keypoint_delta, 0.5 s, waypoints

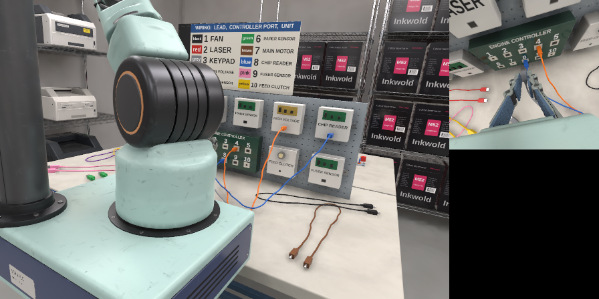R -35 236 992, 33 72 61, 89 -1 -46, 15. Base. Camera 369, 2 24 97, 100 -7 0

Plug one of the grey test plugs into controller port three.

R516506533517500492490500505 B500500500
